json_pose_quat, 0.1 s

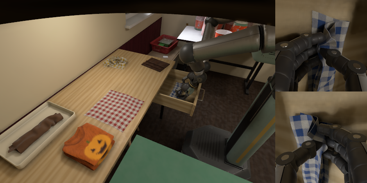R 405 -159 679, 45 -5 -89, -89 -3 -45, 0, tips 0 -6 143, 23 3 145, 0 12 147, -23 5 145. L 417 16 681, 47 4 -88, 88 -2 47, 0, tips 0 6 144, 23 -4 144, 0 -12 148, -23 -5 145. Base. Camera 326 924 1446, 33 -70 -64, -90 -43 1
{"right": {"position": [0.405, -0.159, 0.679], "rotation": [0.145, -0.693, 0.682, -0.184], "gripper": 0.000, "thumb": [0.000, -0.006, 0.143], "index": [0.023, 0.003, 0.145], "middle": [0.000, 0.012, 0.147], "ring": [-0.023, 0.005, 0.145]}, "left": {"position": [0.417, 0.016, 0.681], "rotation": [0.156, 0.691, 0.682, 0.185], "gripper": 0.000, "thumb": [0.000, 0.006, 0.144], "index": [0.023, -0.004, 0.144], "middle": [0.000, -0.012, 0.148], "ring": [-0.023, -0.005, 0.145]}, "base": [0.000, 0.000, 0.000]}

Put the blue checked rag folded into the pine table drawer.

{"right": {"position": [0.402, -0.160, 0.676], "rotation": [0.149, -0.692, 0.680, -0.189], "thumb": [0.000, 0.001, 0.140], "middle": [0.000, 0.003, 0.144], "ring": [-0.023, 0.003, 0.144]}, "left": {"position": [0.415, 0.016, 0.678], "rotation": [0.157, 0.690, 0.681, 0.187], "thumb": [0.000, -0.002, 0.140], "middle": [0.000, -0.002, 0.144], "ring": [-0.023, -0.003, 0.144]}}
